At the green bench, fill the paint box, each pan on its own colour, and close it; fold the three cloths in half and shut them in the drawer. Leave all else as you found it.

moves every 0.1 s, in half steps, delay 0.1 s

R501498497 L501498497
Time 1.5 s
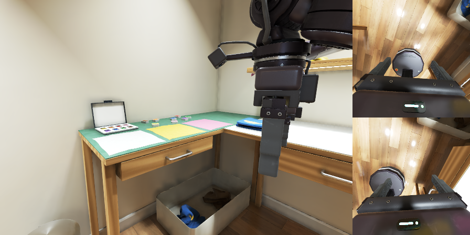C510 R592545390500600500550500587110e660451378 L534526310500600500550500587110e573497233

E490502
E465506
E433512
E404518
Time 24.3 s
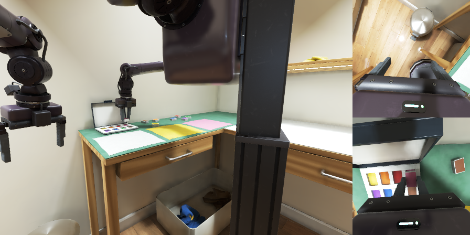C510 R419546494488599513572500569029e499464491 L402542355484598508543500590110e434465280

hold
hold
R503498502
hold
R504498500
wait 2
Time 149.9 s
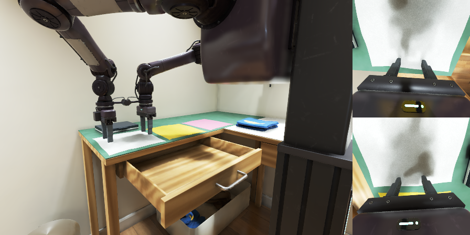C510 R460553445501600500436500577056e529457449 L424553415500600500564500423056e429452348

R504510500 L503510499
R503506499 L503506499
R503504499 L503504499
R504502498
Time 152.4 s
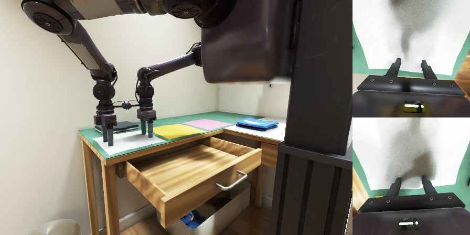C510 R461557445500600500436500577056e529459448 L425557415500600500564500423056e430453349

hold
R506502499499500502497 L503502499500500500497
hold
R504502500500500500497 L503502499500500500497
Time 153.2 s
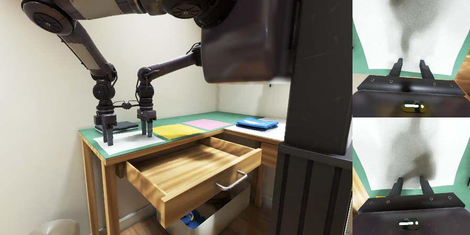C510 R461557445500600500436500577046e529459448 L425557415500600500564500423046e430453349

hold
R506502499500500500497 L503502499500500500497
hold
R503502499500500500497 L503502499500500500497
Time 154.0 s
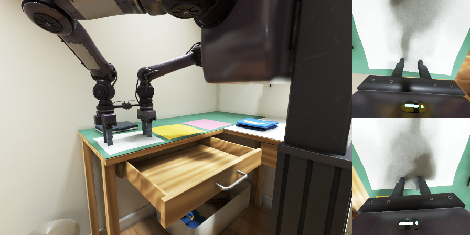C510 R461557445500600500436500577036e529459448 L425557415500600500564500423037e430453349

hold
R504502498500500500497 L504502498500500500497
hold
R506502499500500500497 L501502498500500500497
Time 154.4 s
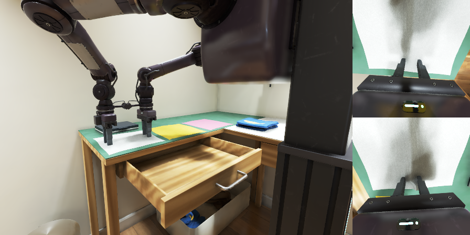C510 R461557445500600500436500577032e529459448 L425557415500600500564500423032e430453349

hold
R503502499500500500497 L503502499500500500497
hold
R504502500499500502497 L504502498500500500497
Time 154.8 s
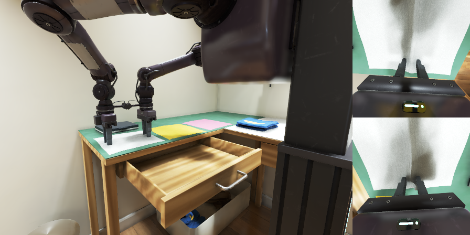C510 R461557445500600500436500577027e529459448 L425557415500600500564500423027e430454349

hold
R504502500500500500497 L503502499500500500497
hold
R504502500500500500497 L501502498500500500497
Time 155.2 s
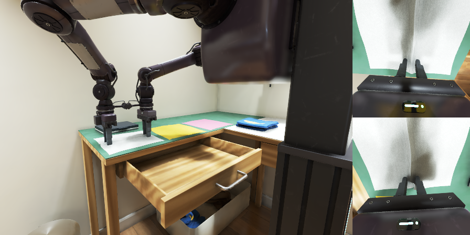C510 R461557445500600500436500577022e529459449 L425557415500600500564500423022e430454349

hold
R504502500500500500497 L503502499500500500497
hold
R504502500500500500497 L502502497500500500497
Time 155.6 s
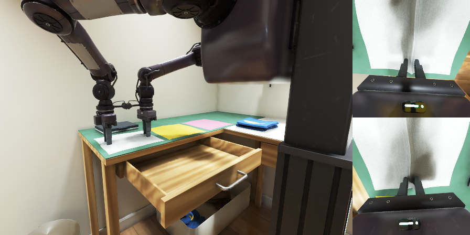C510 R461557445500600500436500577017e529459449 L425557415500600500564500423017e430454349

hold
R504502500500500500497 L504502498500500500497
hold
R506502499500500500497 L501502498499500502497
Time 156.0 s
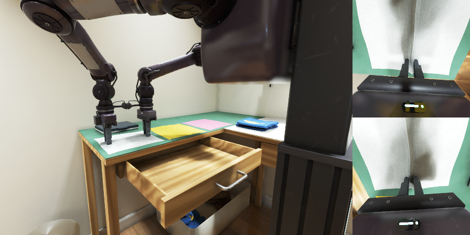C510 R461557445500600500436500577013e529459449 L425557415500600501564500423012e430454348

hold
R504502500500500500497 L503502499498500499497
hold
R506502499500500500497 L502502497500500500497
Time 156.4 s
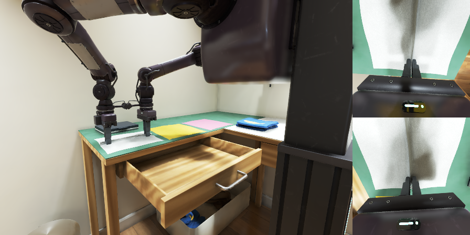C510 R461557445500600500436500577005e529459449 L425557415500600500564500423002e430454349

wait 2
L504502498500500500507
R504502500
R504502500500500500507
hold
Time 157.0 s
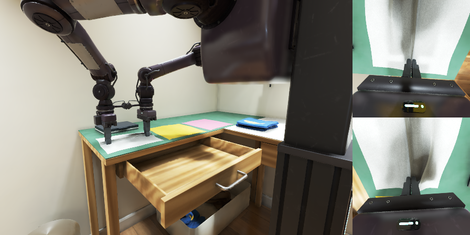C510 R461557445500600500436500577002e529459449 L425557415500600500564500423002e430454349

hold
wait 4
R506498499500500500504 L502498497500500500504
R506494499 L502494497
R504488500 L503488499
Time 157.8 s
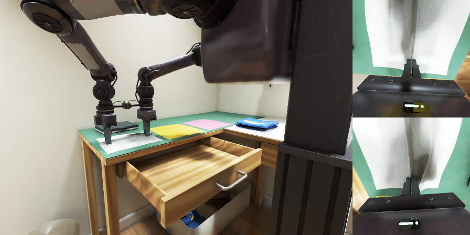C510 R461557444500600500436500576002e530459449 L425557415500600501564500423002e430454348

R504482500 L503482499
R504476500 L503476499
R504472500 L503472499
R504468500 L503468499
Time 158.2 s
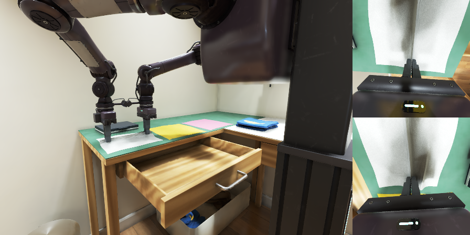C510 R461554444500600500436500576002e530457450 L425554415500600501564500423002e429452347

R506466499 L501464498
R504464500 L501462498
R504462500e497470498 L504464498e501480506
R504464500e495464497 L503464499
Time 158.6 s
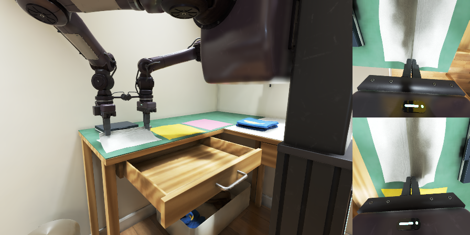C510 R461546445500600500436500576002e531453452 L425546415500600501564500423002e429449346

R504464500e497472493 L503464499
R504464498e497474493 L501464498e503478507
R503462499e495468492 L501462498e505462510
R504464500e497472493 L503462499e505470510
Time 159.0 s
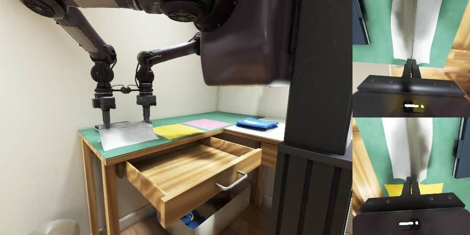C510 R461538444500600500436500576002e532446452 L424539415500600501564500423002e429445344

R506466499e499482494 L504466498e505476508
R504468500e497482493 L503468499e506474509
R504472500e496480491 L503470499e505478508
R506476499e496480491 L504476498
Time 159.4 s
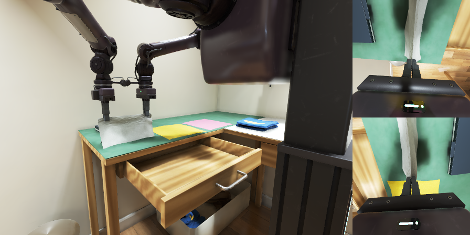C510 R461531445500600500436500577002e532440452 L425531415500600501564500423002e430437344

R504480500e495484490 L501480498
R504486500 L501484498
R504490500 L503488499
R504494500 L503494499
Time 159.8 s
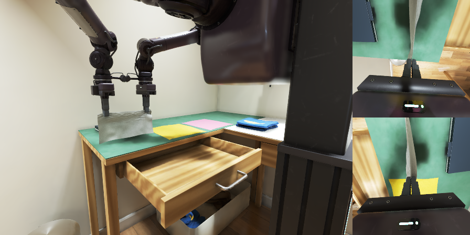C510 R461527444500600500436500576002e533435451 L424527415500600501564500423002e430435344

hold
hold
hold
hold
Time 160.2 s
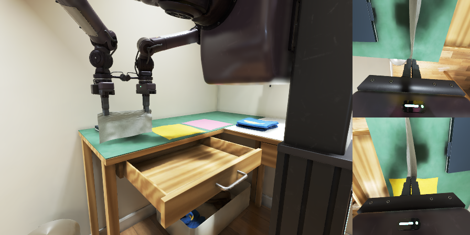C510 R461526445500600500436500577002e533435451 L425526415500600501564500423002e430435344

hold
hold
hold
hold
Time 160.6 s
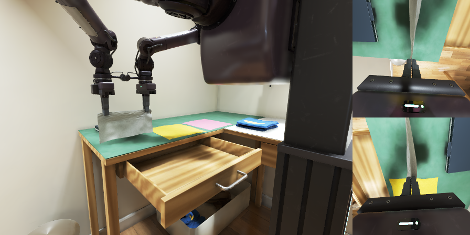C510 R461526445500600500436500577002e533435451 L425526415500600501564500423002e430435344

hold
hold
hold
R511498497 L509498496
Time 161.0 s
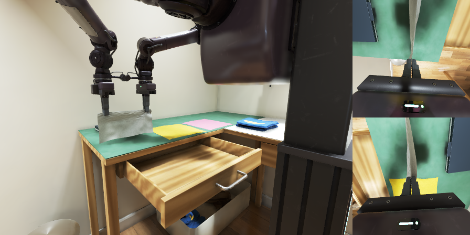C510 R461526445500600500436500577002e533435451 L425526415500600501564500423002e430435344

R519498493 L517498492
R527500491 L526498488
R534500486 L533500485
R542500481 L540502480
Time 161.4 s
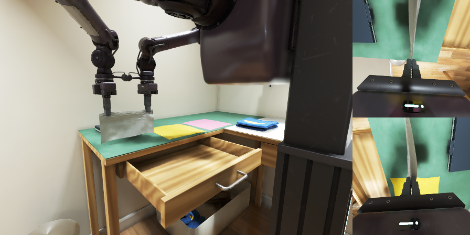C510 R464526443500600500436500576002e535435453 L428526413500600501564500423002e430435342

R549502481e523488519 L549500478e503488495
R557502476e527478517 L557500476e503480495
R566502473e530484521 L563500473e501488494
R567502471 L566502470
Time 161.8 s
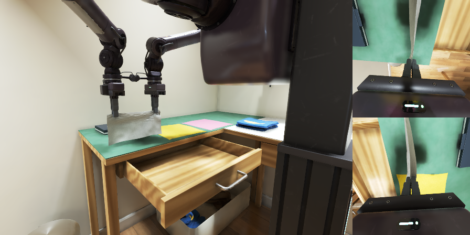C510 R474527439500600500436500576002e541431458 L438527409500600501564500423002e430433339

R565504472 L566504470
R565504475 L566504470
R563504473 L563504471
R558512475 L556510474
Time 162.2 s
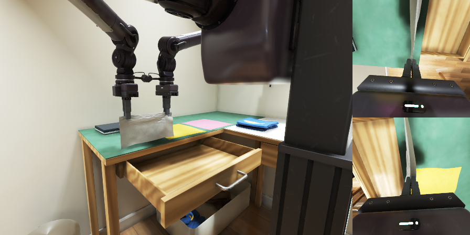C510 R488528433499600500436499577002e549431464 L452528402500600501564501423002e430434336

R549524478 L547522477
R533540485 L533540485
R520554491e492526502 L518554490
R510556495e484526495 L509556494
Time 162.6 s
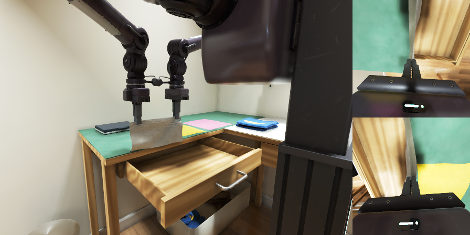C510 R498533428500600500436500577002e552434467 L462533398500600501564500423002e429437337

R507550497e488532500 L506552494
R507542497e492538502 L506542494
R505534496e493532500 L505534496499500502500
R504526498 L504528498
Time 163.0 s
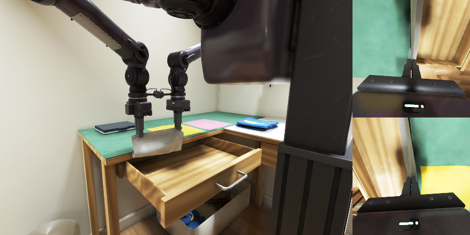C510 R499545427500600500436500576002e550441467 L463545396501600500564500423002e429442340

R503518499 L501518498
R508512495 L504512493
R512508489 L510508487
R517510484 L516508482
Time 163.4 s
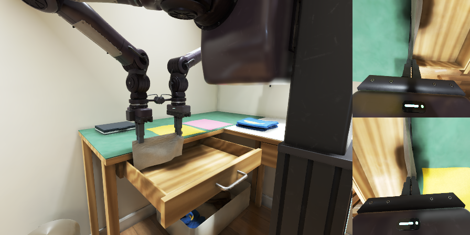C510 R500550426500600500436500576002e549444467 L464549396500600500564500423002e429444342

R520512479 L520512479
R521512478 L521514478
R520512479 L518512478
R523514479 L520512479
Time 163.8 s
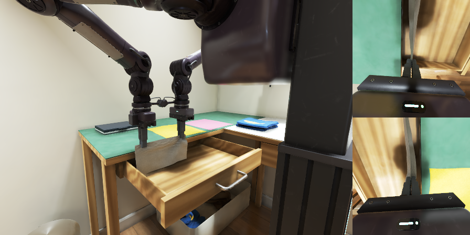C510 R503552422500600500436500577002e549447467 L467552392500600500564500423002e428446341

R523514479 L520514479
R520516479 L518516478
R519518481 L518518478
R518520483 L517518480
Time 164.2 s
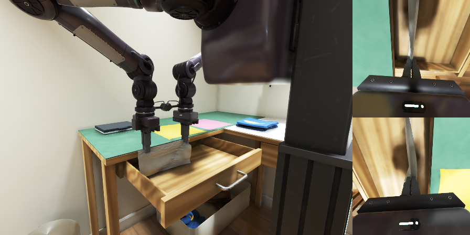C510 R507556417500600500436500576002e548450467 L471556387500600500564500423002e428449340

R518520483 L517518480
R519520481 L517520480
R518520483e489510491 L516520482
R518520483 L518520483e499524497
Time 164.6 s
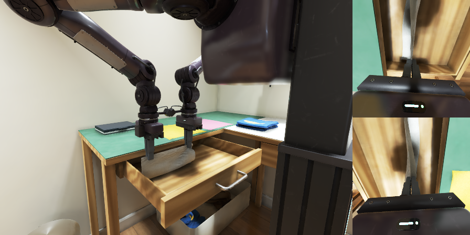C510 R510560413500600500436500576002e546454466 L475560383500600500564500423002e428452340

R517520484 L518520483e497530489
R517522484 L515522483e501534487
R515524483 L514522485
R516524486 L514524485
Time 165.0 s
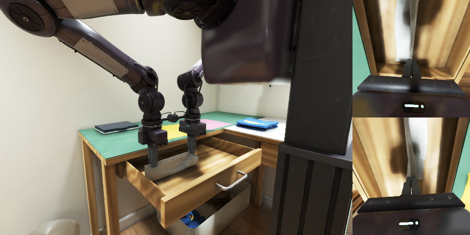C510 R514565409500600500436500576002e544457464 L478565379500600500564500423002e428459338

R516524486 L514524485
R514524485 L514524485
R514526485 L514524485
R515526488 L512524484e504524490
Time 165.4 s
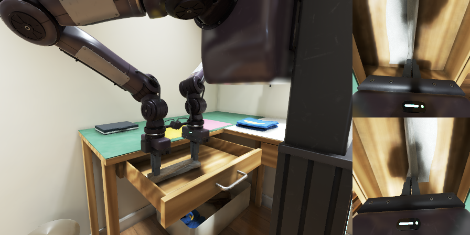C510 R516571406500600500436500576002e543462462 L481571376500600500564500423002e429463338

R512524489 L511524486e504530482
R511518490 L509520489
R510514492 L508514491
R507508497 L506508494
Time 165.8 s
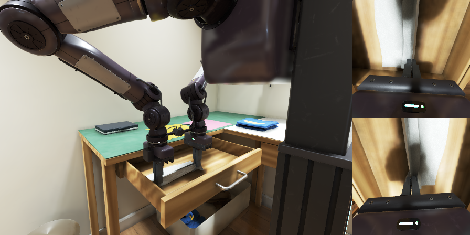C510 R519576403500600500436500576002e542466461 L483576373500600500564500423002e430468336

L503502499
hold
hold
R503494499 L501492498
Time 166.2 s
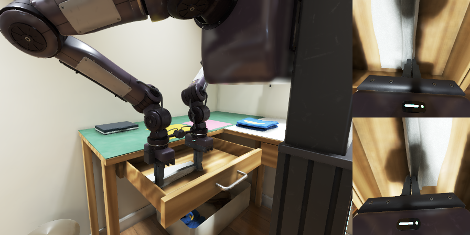C510 R519578403500600500436500576002e542467460 L483577372500600500564500423002e430469336

R503488499 L501486498
R503480502 L502480501
R503476502 L500476500
R502474501 L501474498
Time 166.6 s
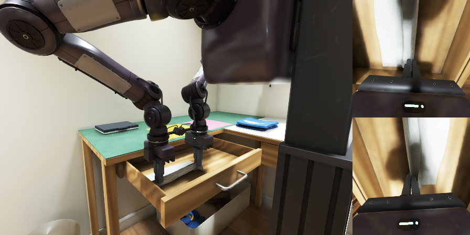C510 R519574403500600500436500577002e542466461 L483574373500600500564500423002e430468335

R503472499 L501472498
R502472501 L500472500
R504472500 L501472498
R504472500e500478504 L502472497
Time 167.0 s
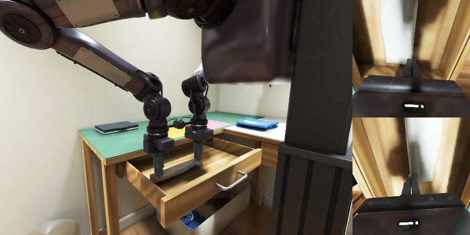C510 R519568403500600500436500576002e543462462 L483568373500600500564500423002e429465334

R506472499 L504472498
R507474497 L505474496
R508478495 L504478493
R510490492 L508490491
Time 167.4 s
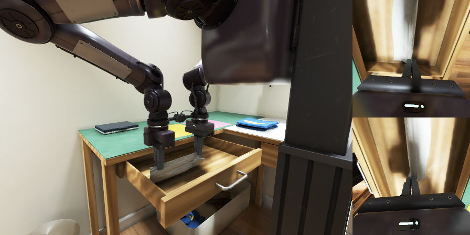C510 R520563402500600500436500577002e543458463 L484562372500600500564500423002e429463333

R511502490 L509502489
R512514491 L510512487
R514522490 L512520489
R514524490 L512524489e500510504
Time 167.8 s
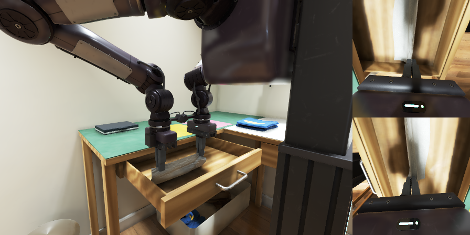C510 R521564400500600500436500577002e542459462 L485564370500600500564500423002e429463332

R512524489 L510524487e502510504
R512524489 L510524487e502512501
R512524491 L510524487
R512526491 L509524489
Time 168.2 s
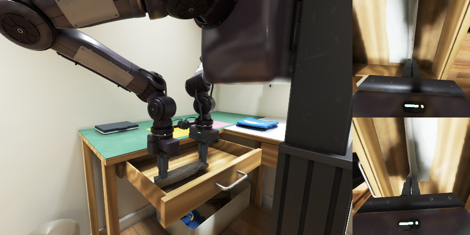C510 R523569398500600500436500577002e541463460 L487569367500600500564500423002e429466333

R510526492 L508526491
R509526494 L508526491
R508524495 L506524494
R507520497 L505518496
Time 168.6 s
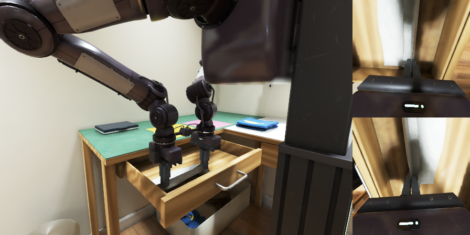C510 R525575396500600500436500577002e540467459 L489574366500600500564500423002e430469333

R506514499 L505514496e503514492
R504508498 L502508497e503510492
hold
hold
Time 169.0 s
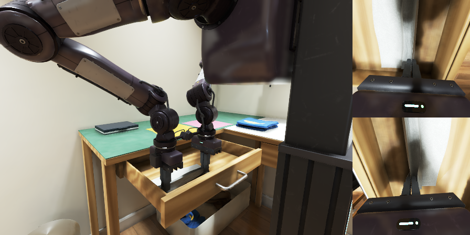C510 R525577396500600500436500576002e540470458 L489577365500600500564500423002e431472332

hold
R504500500500500500534 L503500499500500500534
hold
hold
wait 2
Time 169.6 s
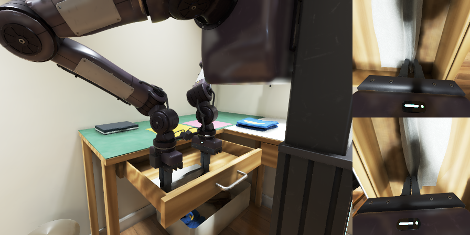C510 R525577396500600500435500576002e540470458 L489577365500600500564500423020e431472332

hold
hold
hold
hold
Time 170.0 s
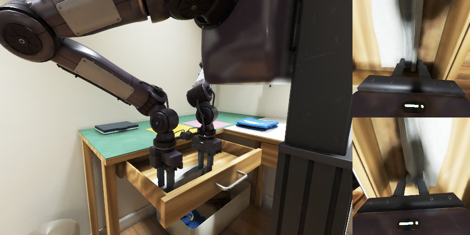C510 R525577396500600500436500576036e540470458 L489577365500600500564500423036e431472332

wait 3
R503500499 L504498498
R505500496 L505498496
R507500493e495498497 L507500493
R510498492e492498490 L508500491
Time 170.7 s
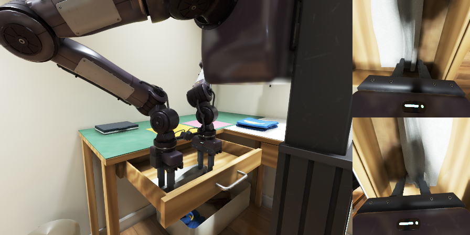C510 R526577395500600500436500576036e540470458 L489577365500600500564500423036e431472332

R510498492 L508498491
R509500494 L509498494
R505500496 L507500497
hold
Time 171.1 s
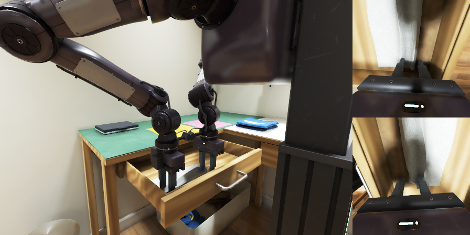C510 R527577394500600500436500576036e539470457 L491577363500600500564500423036e431472331

hold
R503500499
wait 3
R500500500
hold
hold
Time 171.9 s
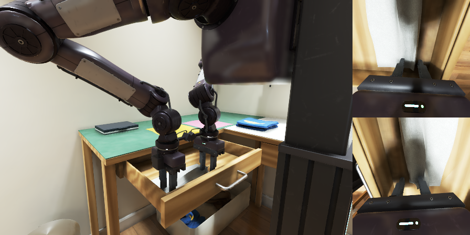C510 R527577394500600500436500576036e539470456 L491577363500600500564500423036e431473331

hold
R503494499 L504494498
R504488498 L505488496
R505484496 L505482496
R506480494 L506478494
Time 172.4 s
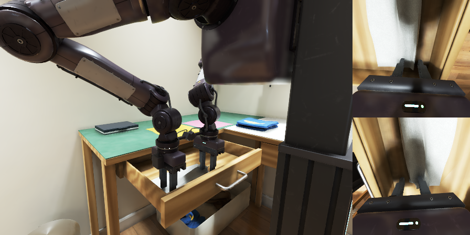C510 R527576393500600500436500576036e539470457 L491576363500600500564500423036e431472331

R508474495 L508474495
R507468497 L507470497
R505464503 L503466502
R503464507 L503464507
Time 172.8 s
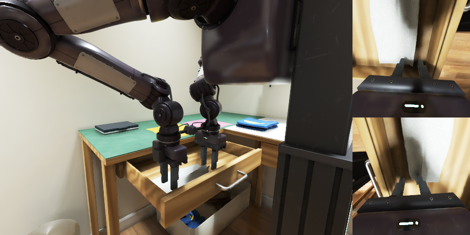C510 R528571392500600500436500576036e539467457 L492570362500600500564500423036e430470330

R503466507 L505464508
R504466505 L503466507
R503470507 L503470507e497484517
R502476504 L504476505e497484517
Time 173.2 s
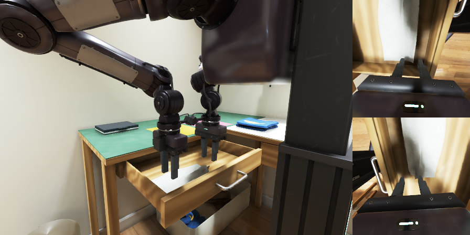C510 R528563394500600500436500576036e540462459 L492563363500600500564500423036e430467332

R502482504 L503482502
R503488502 L502488501
R502494501 L502494501
hold
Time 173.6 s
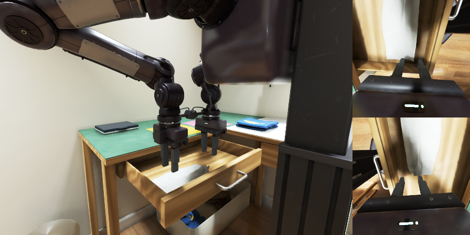C510 R529559395500600500436500576036e541460461 L493559364500600500564500423036e429465334

hold
R503500499
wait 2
R501494510500500500512 L500494512500500500512
R498488522 L497488524
